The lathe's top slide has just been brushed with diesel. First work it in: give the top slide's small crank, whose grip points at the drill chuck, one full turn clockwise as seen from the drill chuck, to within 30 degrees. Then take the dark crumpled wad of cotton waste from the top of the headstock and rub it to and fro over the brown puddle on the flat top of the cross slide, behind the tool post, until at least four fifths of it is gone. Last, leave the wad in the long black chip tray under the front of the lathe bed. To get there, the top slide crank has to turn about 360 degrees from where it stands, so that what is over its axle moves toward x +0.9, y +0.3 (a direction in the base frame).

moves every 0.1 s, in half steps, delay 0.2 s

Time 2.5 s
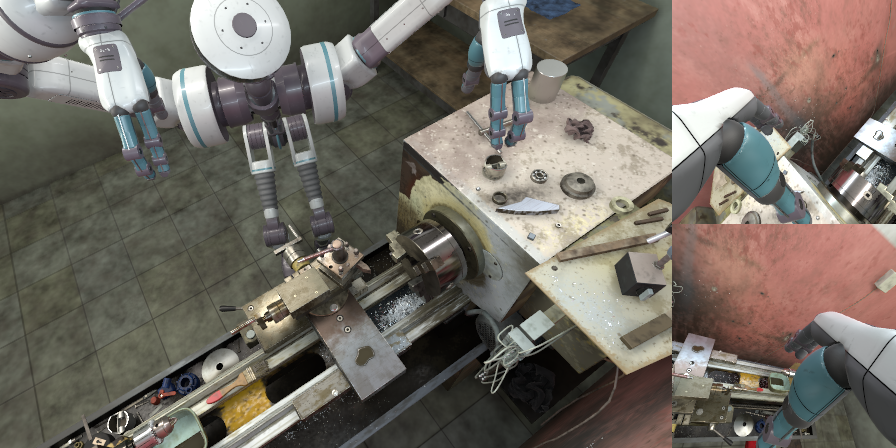C555 R415612380500600500521500402119t521486652i530630654m506630655e312611439 L555616390500600499479501598119t521514652i530370654m506370654e569613516

hold
Ri499500500m500498500
Ri497500500m500476498
Ri494500500m501446482
Ri493500499m502434454 L500500500
Rm502453449
Rm502481464
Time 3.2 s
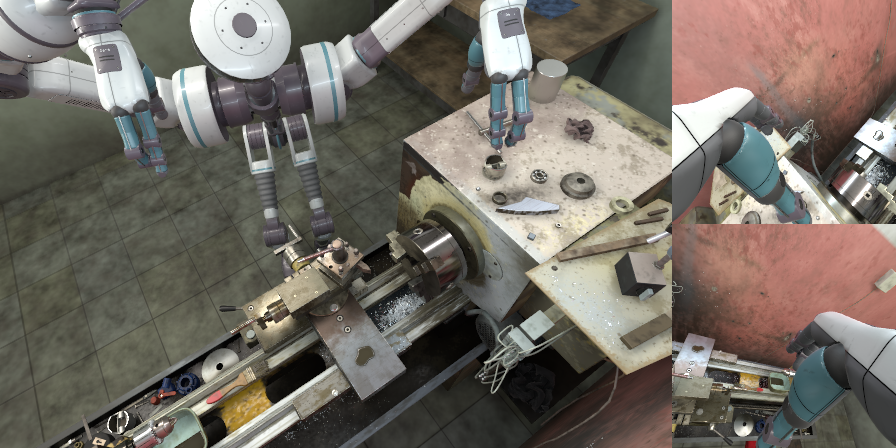C555 R415612380500600500521500402101t521486652i525629653m506587644e312611439 L555616390500600499479501598119t521514652i530370654m506370654e569613516

Rm501495486
Rm500498492
Ri499499500m500500494
R501506499t500503501i499496500
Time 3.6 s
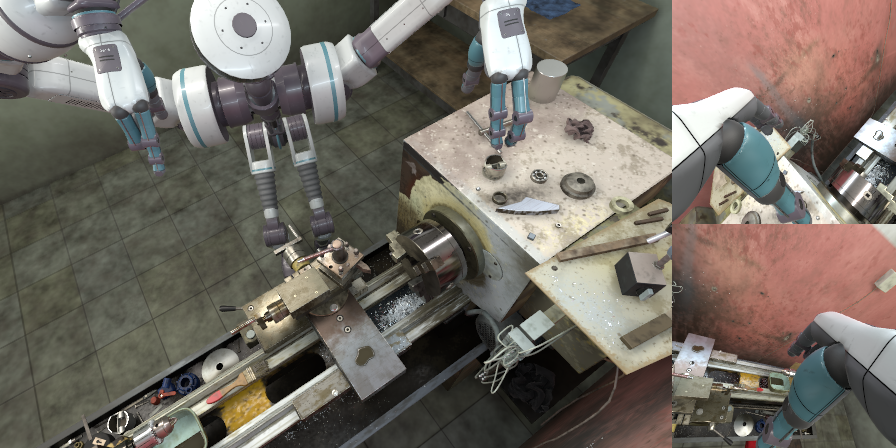C555 R415612380500600500521500402083t521486652i522626654m508554598e312611439 L555616390500600499479501598119t521514652i530370654m506370654e569613516

R503518494500498500500t500507501i500494500
R507538487499496501500t500510501i500494499
R510560479499492504500t500511501i500493499
R511584472499490504500t500510500i500492499e486532475
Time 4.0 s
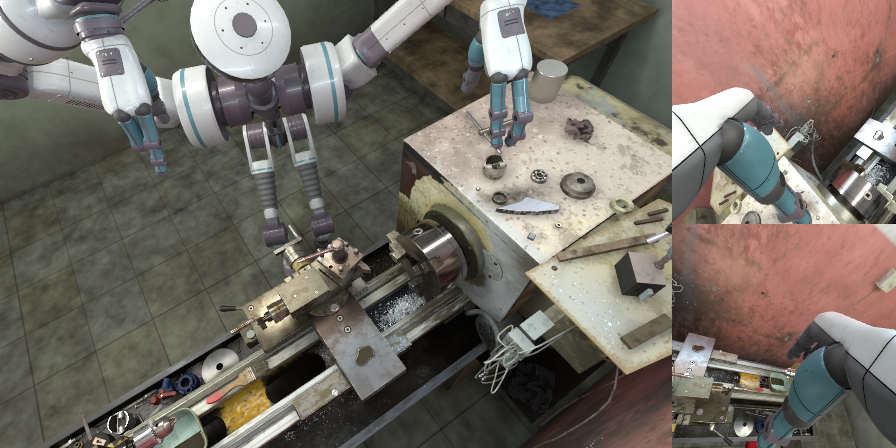C555 R415614379500600499522500402074t522492653i521618656m508555593e311611439 L555616390500600499479501598119t521514652i530370654m506370654e569613516

R514600466499490504500t500510500i500491500e483540469
R514610463497488503500t500511500i500490500e481544468
R514612463497488503500t500511500i500490500e484542470
R512614465497488503500t500510500i500489500e486542469
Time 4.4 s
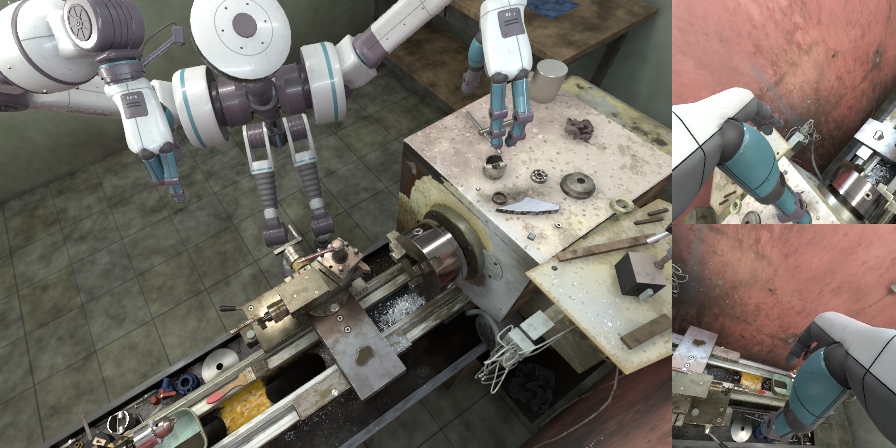C555 R418634372496600498529499404053t522507653i521605655m508555593e308619433 L555616390500600499479501598119t521514652i530370654m506370654e569613516

R512614465499490504500t500510500i501489500e488540469
R514612463499490504500t500510500i501489500e491540469
R512612462497490503500t500509500i500495500e494540469
R511612463497488503500t500504500i499500500e494542469
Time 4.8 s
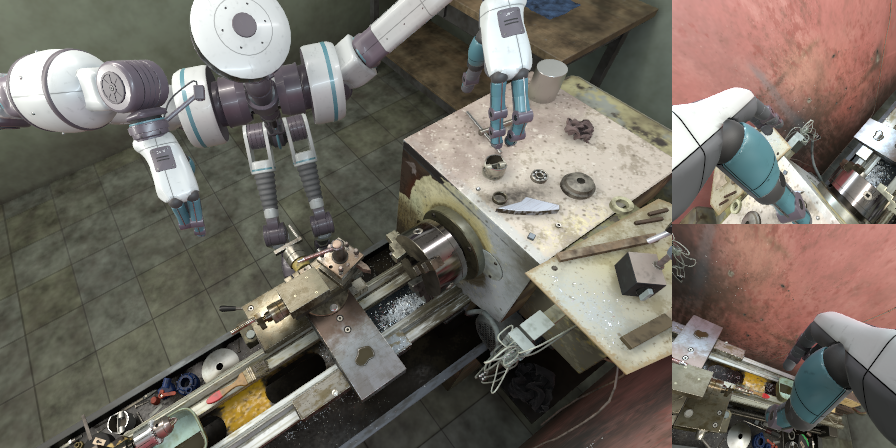C555 R420657365493600496536499407033t522519654i522591655m508555593e306627426 L555616390500600499479501598119t521514652i530370654m506370654e569613516

R510612465497490503500t500506499i501491499m500500499e495540470
R510614465497490503500t500500499i500498500m500500501e500542469
R511612463497490503500t500502500m500500501e503540469
R510612462497490503500t500505499i500496499m500499500e504542467
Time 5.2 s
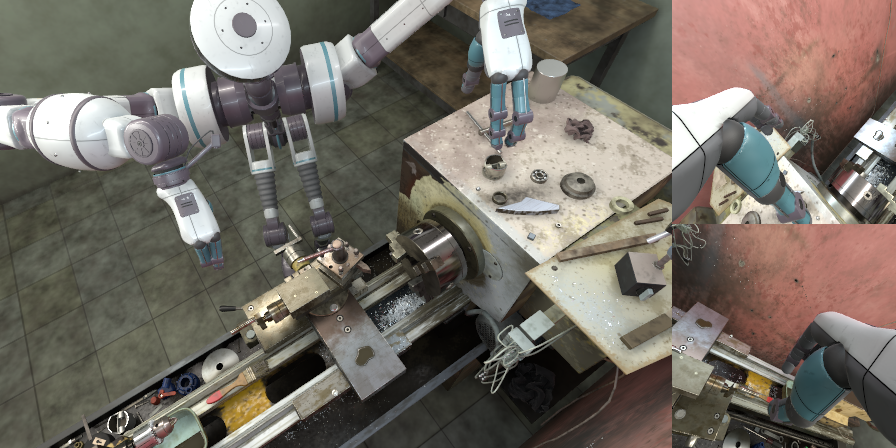C555 R422677358491599494542498409024t522526653i523586654m508555592e306633422 L555616390500600499479501598119t521514652i530370654m506370654e569613516

R508614463497490503500t501515498i502485497m500500496e504542467
R508614463499490501500t500501500i500502500m500500501e507542467
R507612462499492501500m500500501e510542467
R507604465497492503500m500500502e511540469
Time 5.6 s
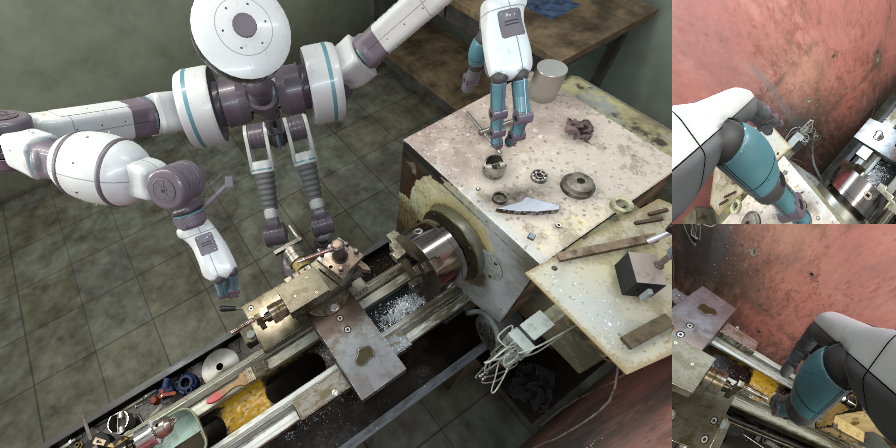C555 R424699351489599492548498412011t522534652i524578653m509554591e306641415 L555616390500600499479501598119t521514652i530370654m506370654e569613516

R505592469497492503500e510538473
R504568476
R501546484
R501522493499498499500
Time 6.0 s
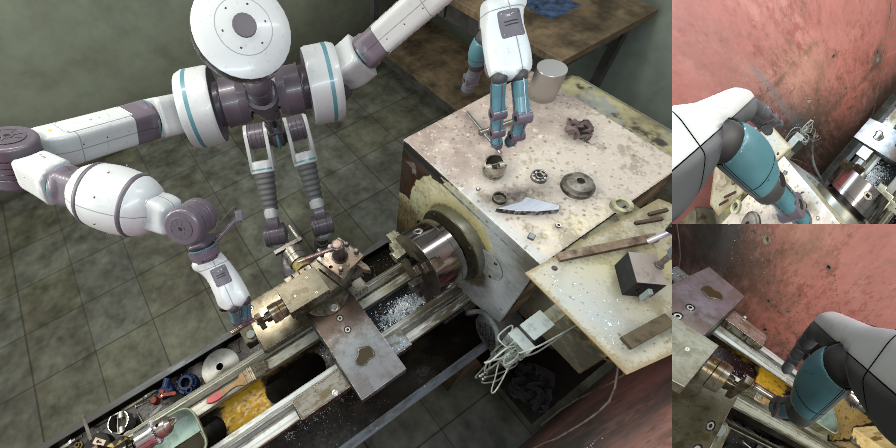C555 R425719344487599491553499415022t521528653i523588654m509554593e309648409 L555616390500600499479501598119t521514652i530370654m506370654e569613516

hold
R500502500
hold
hold
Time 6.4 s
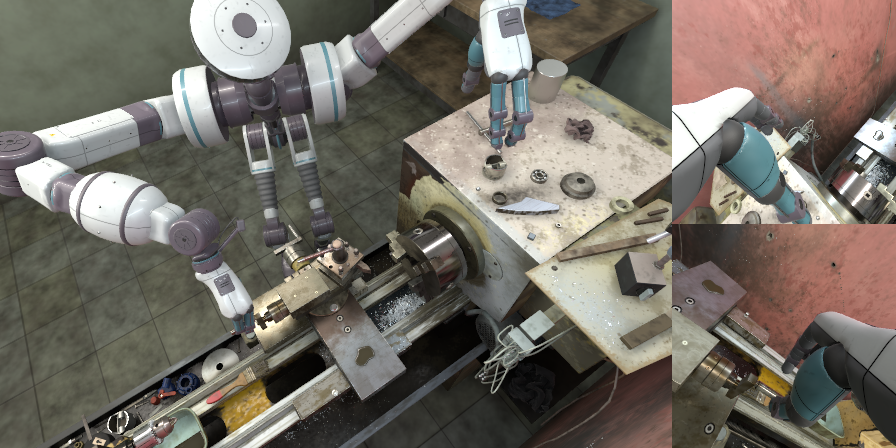C555 R425724342488599490554498416022t521528653i523588654m509554593e310651407 L555616390500600499479501598119t521514652i530370654m506370654e569613516

R497508500t500502500i500499500
R494518500t500505500i500497500
R490534499i500496500
R489546497e494524494
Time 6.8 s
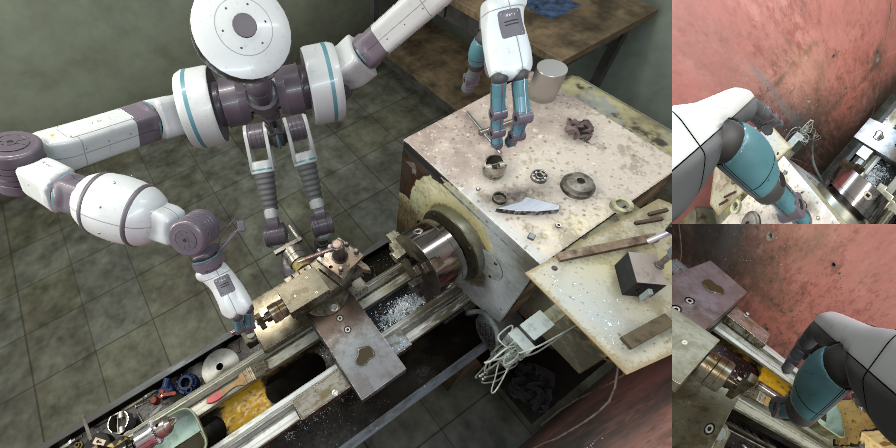C555 R425725342488599490554498416021t521529653i523587654m509554593e309651407 L555616390500600499479501598119t521514652i530370654m506370654e569613516

R489554494t500503500i500496500e494530492
R491554494e497526492
R494542494t500503500i501496500e499520493
R496528499t500503500i501496500
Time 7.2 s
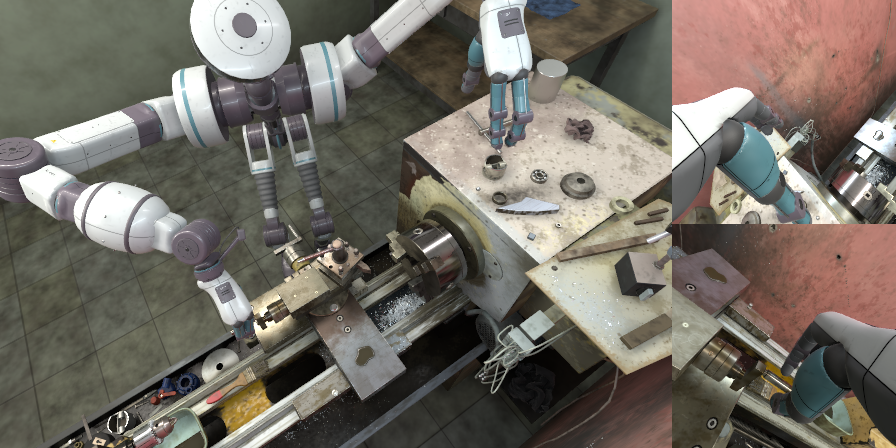C555 R423735341488599491554498416013t522534653i523582655m509554593e308656406 L555616390500600499479501598119t521514652i530370654m506370654e569613516

R499514499i500496500
Rt500503500i500497500
R500500500t499503500i500496500
Rt499503500i500496500
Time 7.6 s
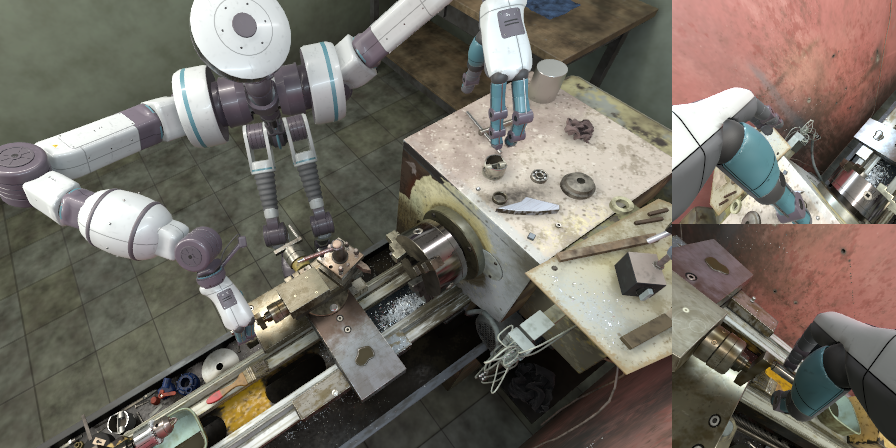C555 R422739341488599490554498416009t522537653i523578655m509554593e308658405 L555616390500600499479501598119t521514652i530370654m506370654e569613516

Rt500503500i501496500
Rt500503500i500496500
Rt500503500i500496500
Rt500503500i500496500
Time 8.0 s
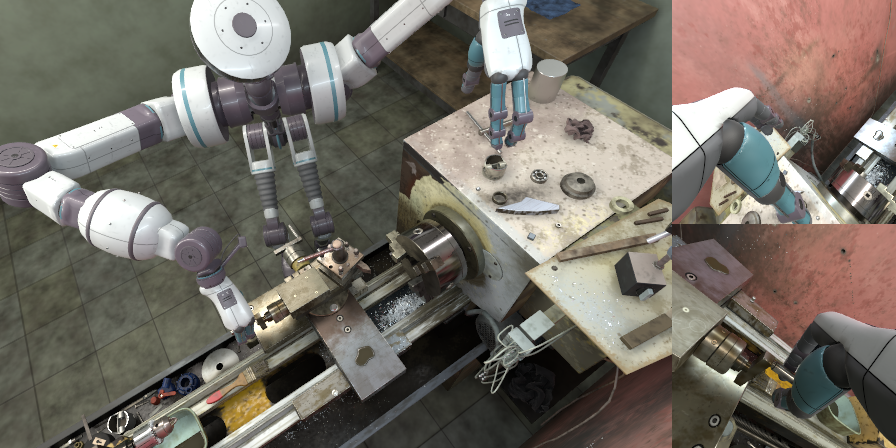C555 R422739341488599490554498416002t521541653i524573655m509554593e308658405 L555616390500600499479501598119t521514652i530370654m506370654e569613516

Rt500503500i501496500
Rt500504500i501496500
Ri501496500
Rt500504500i500496500
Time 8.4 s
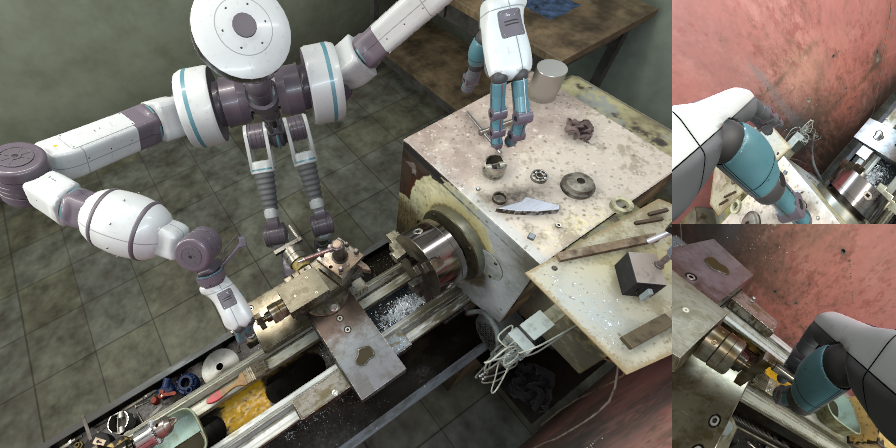C555 R422739341488599490554498416000t522544653i525569655m509554593e308658405 L555616390500600499479501598119t521514652i530370654m506370654e569613516

Rt500504500
Rt500504500i499500500
Rt500499500i500498499
Rt501506498i502490497m500500499
